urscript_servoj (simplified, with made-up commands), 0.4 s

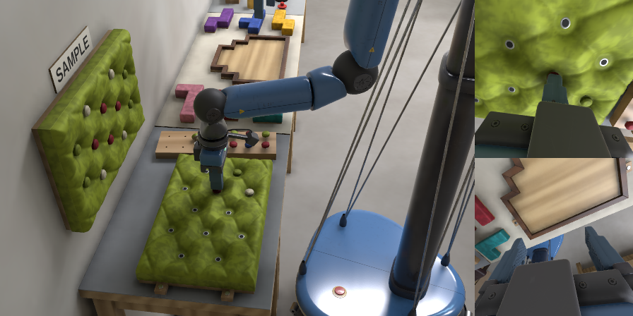R joints 6 14 100 0 -114 -6, 506 -259 219, 0 0 -100, 0 -100 0, 94. L joints 33 -1 90 0 -89 -18, 373 409 61, 0 0 -100, 26 -97 0, 0. Torso joints 845. Base. Camera -65 1231 886, 33 -71 -63, -92 -40 -3
right: servoj([0.1009, 0.2429, 1.7500, -0.0001, -1.9930, -0.1010])
right: rq_move(0)
left: servoj([0.5830, -0.0090, 1.5648, -0.0010, -1.5558, -0.3219])
left: rq_move(255)
set_torso([0.845])
set_base([0.000, 0.000, 0.0000])

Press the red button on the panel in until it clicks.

right: servoj([0.0978, 0.2459, 1.7450, -0.0014, -1.9921, -0.0983])
left: servoj([0.5830, 0.0026, 1.5206, -0.0007, -1.5250, -0.3218])
left: rq_move(254)
set_base([0.000, 0.000, -0.0002])
